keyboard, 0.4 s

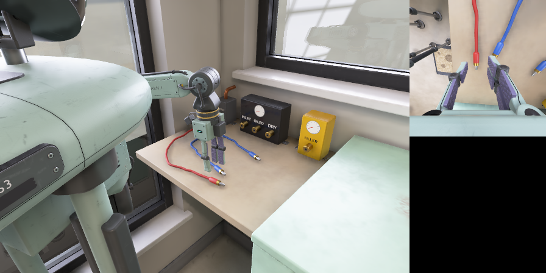R 5 442 650, 6 100 -4, 62 -1 78, 42. Base. Camera 519, -2 48 88, 100 5 0

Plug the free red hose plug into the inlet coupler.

> a2 f5
